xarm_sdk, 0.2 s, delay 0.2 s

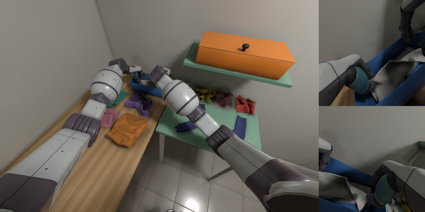R 845 -127 97, 23 -6 -97, 81 -54 22, 28, tips 22 33 153, 30 82 154, 6 82 154. L 949 52 49, 7 -11 -99, -80 58 -12, 0, tips 23 -50 153, 32 -65 155, 5 -60 154. Base. Head -7 51. Camera 156 -9 695, 62 -8 -78, -12 -99 0
right.set_servo_cartesian([844.8, -126.5, 96.9, 167.0, -4.3, 57.0])
right.set_gripper_position(201)
right.move_thumb(21.6, 33.5, 153.0)
right.move_index(29.6, 81.8, 154.4)
right.move_middle(6.0, 82.1, 154.2)
left.set_servo_cartesian([949.1, 52.2, 48.7, -173.1, -3.0, -126.5])
left.set_gripper_position(0)
left.move_thumb(22.9, -49.8, 153.2)
left.move_index(31.8, -65.1, 155.2)
left.move_middle(5.1, -59.8, 153.8)
base.move(0.0, 0.0, 0.0)
head.move(-7.0, 51.2)

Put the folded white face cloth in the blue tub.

right.set_servo_cartesian([841.1, -127.0, 124.1, 164.6, -4.2, 57.2])
right.move_thumb(21.5, 33.7, 152.9)
right.move_index(29.7, 82.6, 154.5)
right.move_middle(5.9, 82.3, 154.3)
left.set_servo_cartesian([949.0, 52.5, 48.4, -173.0, -3.0, -126.5])
left.move_thumb(25.8, -83.9, 137.1)
left.move_index(28.1, -41.6, 143.2)
left.move_middle(6.8, -49.6, 147.7)
base.move(0.0, -0.2, 0.0)
